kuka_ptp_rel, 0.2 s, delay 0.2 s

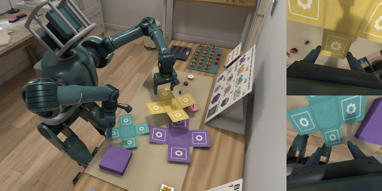R joints 135 26 -130 129 -57 61 44, 292 -122 62, -13 -8 -99, 54 -84 0, 83. L joints 115 37 -113 97 -70 89 6, 455 190 95, -9 11 -99, -75 -66 0, 83. Torso joints 262. Base. Camera 724 -663 837, -31 69 -66, 92 39 -3

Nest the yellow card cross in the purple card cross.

L: PTP_REL {A1 -3.43, A2 -8.25, A3 0.89, A4 -11.56, A5 -1.03, A6 0.77, A7 -8.99}
L: GRIP(80.1)
